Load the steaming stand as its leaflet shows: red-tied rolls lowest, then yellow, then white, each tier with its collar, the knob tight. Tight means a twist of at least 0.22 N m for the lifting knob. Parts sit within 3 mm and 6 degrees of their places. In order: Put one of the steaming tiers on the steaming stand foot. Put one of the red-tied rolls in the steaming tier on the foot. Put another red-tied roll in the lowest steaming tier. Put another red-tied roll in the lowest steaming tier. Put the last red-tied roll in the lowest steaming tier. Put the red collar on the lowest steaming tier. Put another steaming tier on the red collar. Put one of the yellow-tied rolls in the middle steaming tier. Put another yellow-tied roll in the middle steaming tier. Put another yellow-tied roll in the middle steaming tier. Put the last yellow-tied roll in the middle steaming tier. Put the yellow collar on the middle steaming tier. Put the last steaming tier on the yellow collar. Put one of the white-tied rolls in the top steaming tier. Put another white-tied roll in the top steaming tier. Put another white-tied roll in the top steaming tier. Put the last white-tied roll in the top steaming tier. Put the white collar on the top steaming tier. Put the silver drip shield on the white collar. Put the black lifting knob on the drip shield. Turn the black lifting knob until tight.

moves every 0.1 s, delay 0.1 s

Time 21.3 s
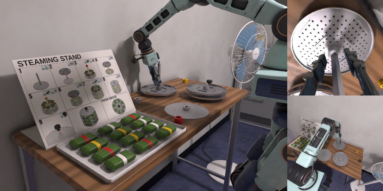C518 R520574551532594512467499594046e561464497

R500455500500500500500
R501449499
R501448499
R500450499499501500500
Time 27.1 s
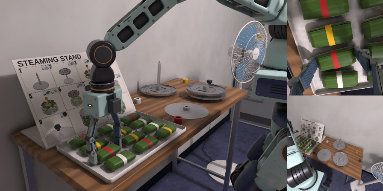C518 R474586391499600499558501582089e543468418

R501476505500495500500
R503471511500491500500
R506470525500487500500
R510473539500485500500
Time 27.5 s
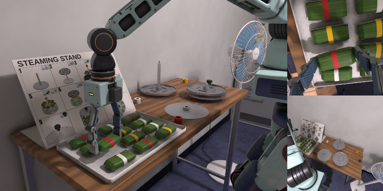C518 R475577393499600499552501586089e546461421

R512479547500484499500
R513485550501485499500
R513489552501486499500
R513491553500486499500
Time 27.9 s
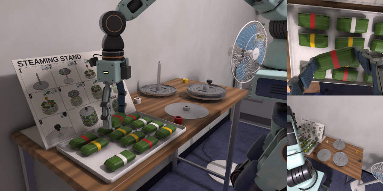C518 R479567412498600499530501595089e550448433

R513494553500487499500
R514496554500488499500
R514497554500488500500
R513497555500487500500
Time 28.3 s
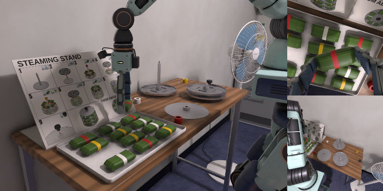C518 R486564438499600499508501600089e556440451

R513498553501488499500
R513499554501488499500
R514501554500488500500
R514501553500488500500
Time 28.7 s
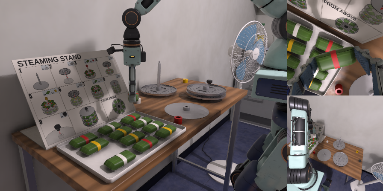C518 R491564462499600500489500599089e561438464

R514501553501488500500
R514502553501488500500
R513504553500488500500
R513504554500488500500e512508533
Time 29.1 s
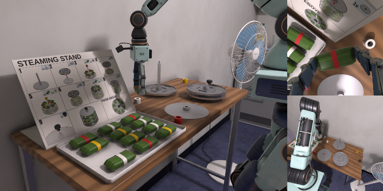C518 R497565486499600500471500596089e566439477

R514505554501488500500
R513505553501487500500
R513507553500487500500
R513508553500486500500
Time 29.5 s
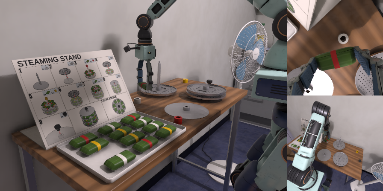C518 R502566506499600500455499589089e570442487

R514510553501485500500
R512511550501484500500
R510514542500484500500
R508515532500485500500
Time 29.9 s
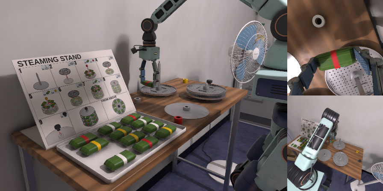C518 R508571529499600500436499577089e574450500

R505514517501489500500
R501512506
R500507500501498501500
R500502500
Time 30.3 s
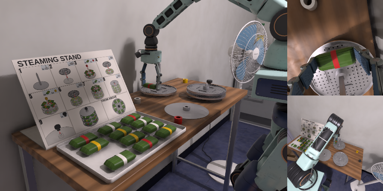C518 R510577538499600500425499566089e575456506

R500499500500500500500
hold
hold
R501505500500499500500
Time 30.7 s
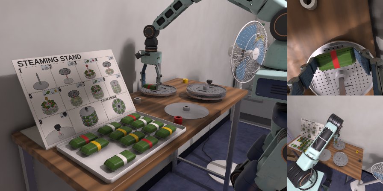C518 R510577538499600500424499565089e575456506

R501509499500498500500
R501511499
R500509499
R500506500
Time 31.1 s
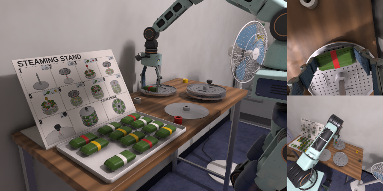C518 R510581538499600500423499564089e574458506

R500503500500500500514
R500502500500500500507
hold
hold
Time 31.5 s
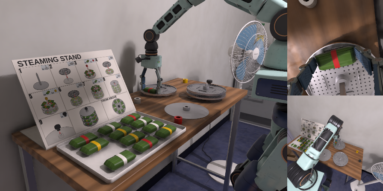C518 R510583538499600500423499564098e574459507

hold
hold
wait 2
R500493500
R500487499
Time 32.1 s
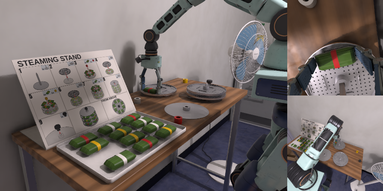C518 R510582538499600500423499564096e574459506

R500481497500504500500
R500480492499508500500
R499480480499513501500
R498483466499516501500
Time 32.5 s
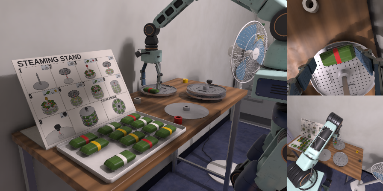C518 R510573533498600500431499572096e576452503

R495486456499517501500
R492490450499517501500
R491493448499516501500
R490495449499515501500
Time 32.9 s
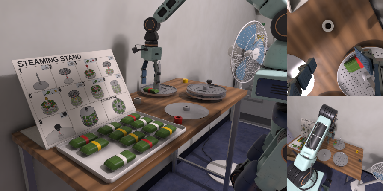C518 R507569512496600499451499587096e574441491

R488497449499515501500
R486498449499514501500
R484499449499514501500
R484500450499514501500
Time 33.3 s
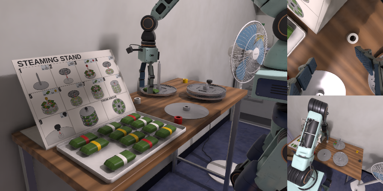C518 R502568490494600499472499596096e569437479

R482500450499513501500
R481501450499513501500
R479502451499513501500
R478502452500514501500
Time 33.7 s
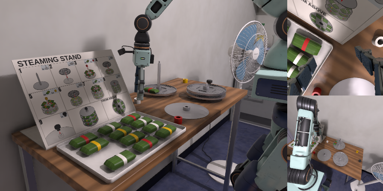C518 R493568468492600499492500600096e562437466

R477502453500514501500
R476503453500513502500
R474504454500513502500
R473504453500514502500
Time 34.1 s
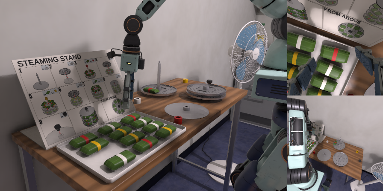C518 R484569450491600501510500600096e557440455

R472504455500514502500
R471504457500514502500
R469505457500514502500
R469506458501515502500
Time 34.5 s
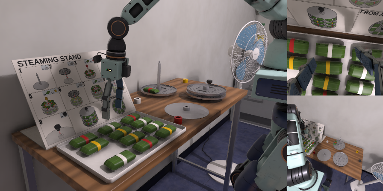C518 R470571428489599503534501594096e549450437

R468506459501516502500
R468507462500516502500
R472508469500516502500
R476509476501516502500
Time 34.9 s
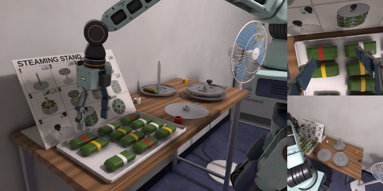C518 R457574412489599506556501583096e542467424

R485508486501512502500
R493507494500508502500
R498503499
R499501500
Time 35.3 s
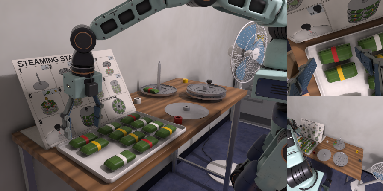C518 R453577408489599509567501575096e541475420

hold
R500500500500500500500
hold
R500501500
R499506501
R499512501500499500500
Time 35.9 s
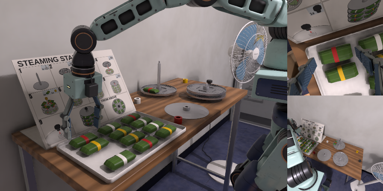C518 R453578408489599509566501575096e540476420

R499516501
R500517500
R500513500
R500507500
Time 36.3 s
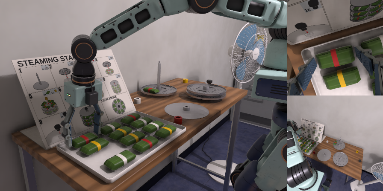C518 R453585408489599509566501575096e539480420

R500503500
hold
hold
R500499500500500500490
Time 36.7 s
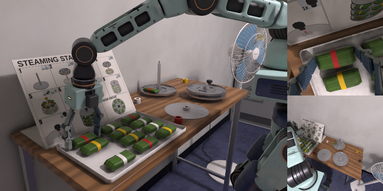C518 R453586408489599509566501575096e539480420

hold
R500500500
hold
hold
R500500500500500500495
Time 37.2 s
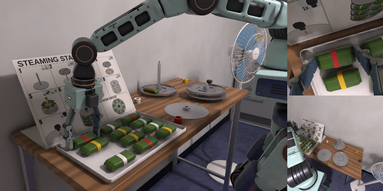C518 R453585408489599509566501575089e539480420

hold
hold
R500493500
R501485500
R505472503
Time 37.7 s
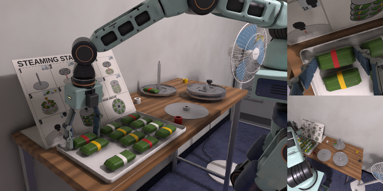C518 R453583408488599508566501575089e540478420

R512463507
R521459515
R529462523
R532468531
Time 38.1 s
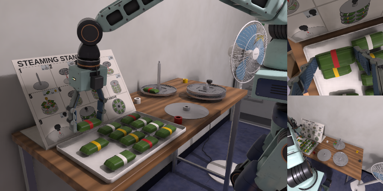C518 R460568413488599508566502575089e547457423

R531473536
R529477542
R526481544
R523484547
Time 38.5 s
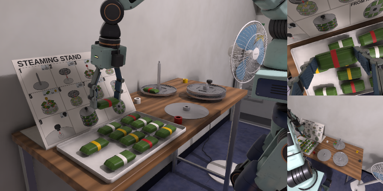C518 R473557429488599508566502575089e557440432

R521486548
R519488551500499499500
R518490551
R516491552
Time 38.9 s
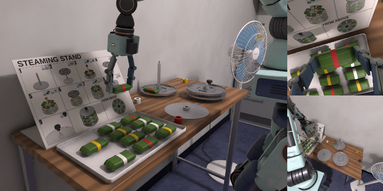C518 R480552448488599508565502576089e562433440

R514493553
R513495553
R513496554
R512496553
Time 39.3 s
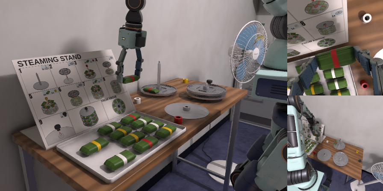C518 R487548474488599508565501576089e567429454

R511498554
R511500554
R511502554501500500500
R511502554
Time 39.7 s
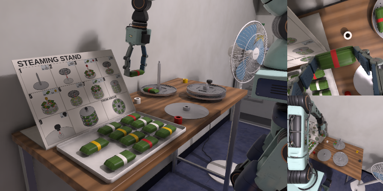C518 R492548494489599508565501576089e568430462

R511504553
R511505553
R512507554
R513510552
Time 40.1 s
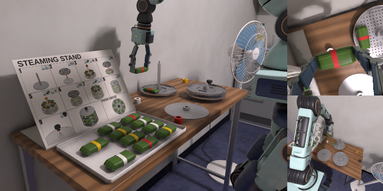C518 R496549518489599509565500576089e569434474

R513512552
R513515551501499500500
R514518549
R514524547
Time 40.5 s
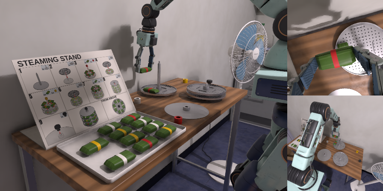C518 R503556543489599509564500577089e569444490

R513529543
R510535533
R508537523
R504531511
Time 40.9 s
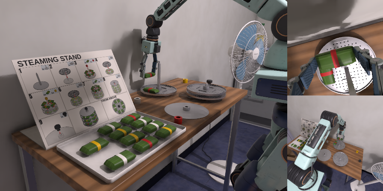C518 R508569560489599509564500577089e569457501

R501521503
R500510500
hold
hold
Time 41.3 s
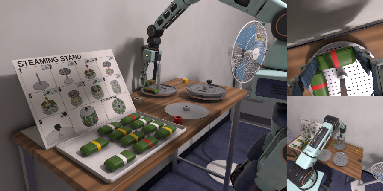C518 R509577562489599510564500577089e568460502

hold
R500504500499500500500
R501509500
R501511500
R500509500
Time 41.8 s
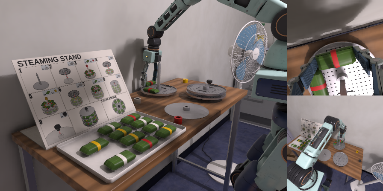C518 R509579562489599509564500577089e568462503

R500506500
R500504500500500500514
R500502500500500500506
hold
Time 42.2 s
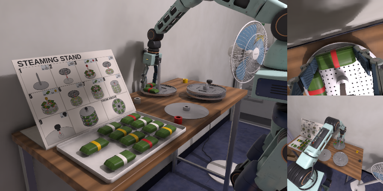C518 R509582562489599509564500577094e567463503

R500500500
hold
hold
R500493500
R501485500
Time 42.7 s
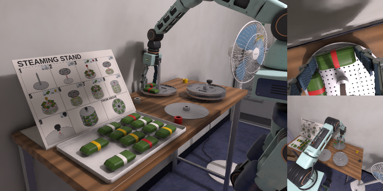C518 R509582562489599509564500577095e567463503

R505475497
R510468493
R518466483499499499500
R525469474498499498504
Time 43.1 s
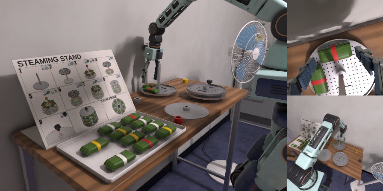C518 R512570560488599509564500577095e572451499

R527475465498499498500
R524480458498499498500
R516486452498498498500
R507490449498498497500
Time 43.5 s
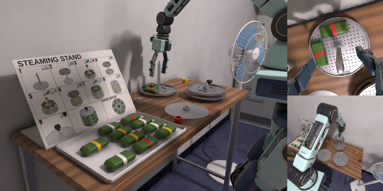C518 R522560544490599507563501578099e579435489

R498495448
R491499449498499498500
R485502450498499498500
R480503451498499497500
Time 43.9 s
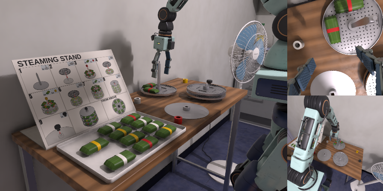C518 R521558522492600505561500579099e578429477

R477505451498499498500
R475507453498499498500
R475508455
R474509455499498499500
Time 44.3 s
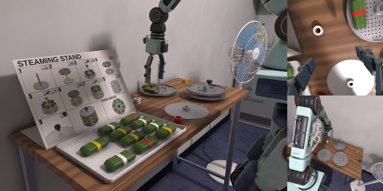C518 R511560501496600503560500580099e570431469

R474510455498498499500
R475511455498499499500
R476512455499499499500
R477513454499499499500
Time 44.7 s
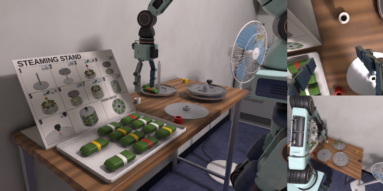C518 R501564484497600501559501581099e564434463

R479515453
R481516454499499500500
R485516457
R489516462
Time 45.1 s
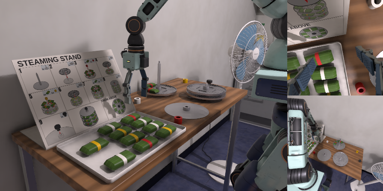C518 R491571461499600500558501582099e555442452

R493515474
R496512487
R499507496
hold
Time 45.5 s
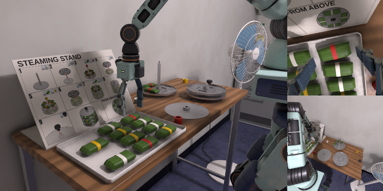C518 R489577452499600500558501582099e552445448

hold
hold
R500506500
R501513500
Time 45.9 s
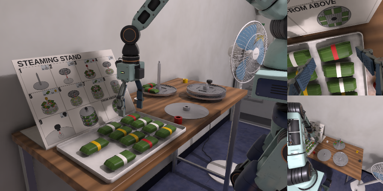C518 R489578451499600500558501582099e552446448

R501518500
R500517500
R500512500
R500507500500500500500
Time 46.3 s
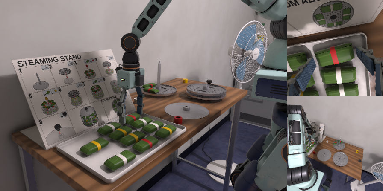C518 R489585451499600500558501582099e549450448

R500503500
hold
hold
R500500500500500500486
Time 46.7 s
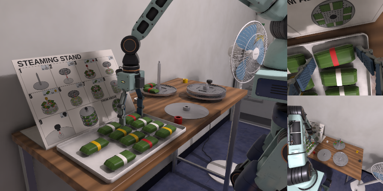C518 R489586451499600499558501582099e549450448

hold
hold
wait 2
R500500500500500500495
hold
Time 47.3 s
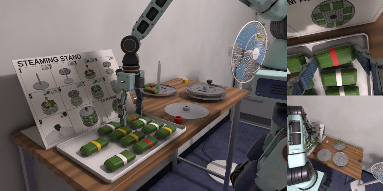C518 R489586451499600500558501582089e549450448

hold
R500493500
R501486501
R504483509
R510484519500501500500
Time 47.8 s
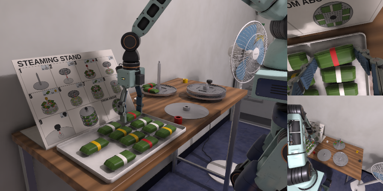C518 R490581453499600500557501582089e551447449

R517487532
R522490542500501499500
R525493548500501499500
R525494548500502499500
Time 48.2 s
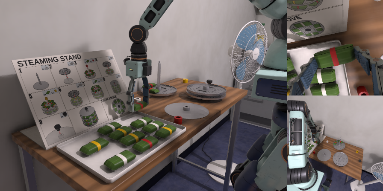C518 R498577469499600500559501581089e557441458

R526495549
R526495549500501500500e516493530
R526496549500501500500
R526496549
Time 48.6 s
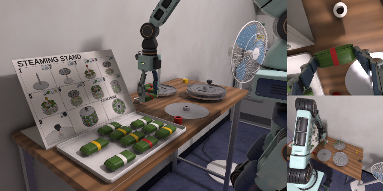C518 R508575488499600500560501580089e562438467

R526497549501501499500
R526498549
R526498549500501500500
R527499550500502500500
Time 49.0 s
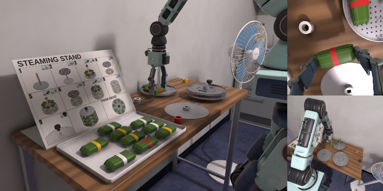C518 R519574510499600500561500579089e569437479

R526499550
R525500547
R523502544501501500500
R520505538501502500500
